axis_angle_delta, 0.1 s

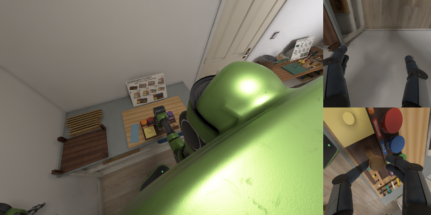R 405 -344 137, 26 -23 -94, 71 -62 35, 38, tips 0 -28 145, 12 27 147, -12 28 147. L 407 530 242, 11 8 -99, -86 50 -6, 126, tips 0 75 145, 12 -74 147, -12 -74 147. Base. Head -45 55. Camera 84 -50 1030, 40 -40 -82, -70 -71 0

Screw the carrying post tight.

right position: -0.1 -0.1 -0.1; rotation: 0.01 0.01 1.00 37.0; gripper: 3.8; thumb: 0.0 0.0 0.0; index: 0.0 0.0 0.0; middle: 0.0 0.0 0.0
left position: 0.0 0.0 0.0
